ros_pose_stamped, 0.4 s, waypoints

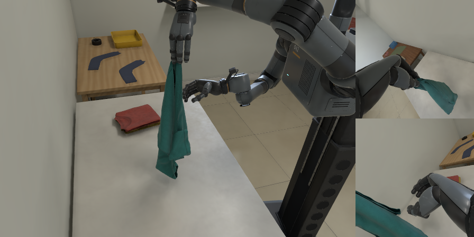R 512 -85 1101, 75 60 -28, 63 -78 0, 34, tips 17 22 123, 26 72 125, 6 72 125, -15 72 121. L 580 54 1326, 1 0 -100, -20 -98 0, 0, tips 16 -41 125, 24 -53 126, 6 -51 126, -13 -48 121. Base. Camera 657 858 1671, -8 -81 -58, -100 9 2
right_pose: {position: {x: 0.5122, y: -0.0847, z: 1.1009}, orientation: {x: -0.754, y: -0.265, z: -0.567, w: 0.200}}
right_gripper: {position: 0.0336}
right_thumb: {thumb_x: 0.0166, thumb_y: 0.0216, thumb_z: 0.1234}
right_index: {index_x: 0.0258, index_y: 0.0717, index_z: 0.1245}
right_middle: {middle_x: 0.0056, middle_y: 0.0718, middle_z: 0.1245}
right_ring: {ring_x: -0.0148, ring_y: 0.0720, ring_z: 0.1211}
left_pose: {position: {x: 0.5803, y: 0.0539, z: 1.3262}, orientation: {x: 0.995, y: -0.103, z: 0.005, w: 0.001}}
left_gripper: {position: 0.0000}
left_thumb: {thumb_x: 0.0159, thumb_y: -0.0407, thumb_z: 0.1247}
left_index: {index_x: 0.0240, index_y: -0.0532, index_z: 0.1257}
left_middle: {middle_x: 0.0056, middle_y: -0.0508, middle_z: 0.1261}
left_ring: {ring_x: -0.0126, ring_y: -0.0477, ring_z: 0.1214}
base: {forward: 0.0000, left: 0.0000, turn_left: 0.000}

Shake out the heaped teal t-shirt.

right_pose: {position: {x: 0.5295, y: -0.0716, z: 1.0944}, orientation: {x: -0.736, y: -0.299, z: -0.561, w: 0.233}}
right_gripper: {position: 0.0338}
right_thumb: {thumb_x: 0.0171, thumb_y: 0.0214, thumb_z: 0.1231}
right_index: {index_x: 0.0257, index_y: 0.0717, index_z: 0.1245}
right_middle: {middle_x: 0.0056, middle_y: 0.0712, middle_z: 0.1247}
right_ring: {ring_x: -0.0152, ring_y: 0.0720, ring_z: 0.1212}
left_pose: {position: {x: 0.5805, y: 0.0539, z: 1.3262}, orientation: {x: 0.995, y: -0.103, z: 0.005, w: 0.001}}
left_thumb: {thumb_x: 0.0191, thumb_y: -0.0653, thumb_z: 0.1147}
left_index: {index_x: 0.0229, index_y: -0.0391, index_z: 0.1194}
left_middle: {middle_x: 0.0056, middle_y: -0.0412, middle_z: 0.1211}
left_ring: {ring_x: -0.0122, ring_y: -0.0485, ring_z: 0.1213}
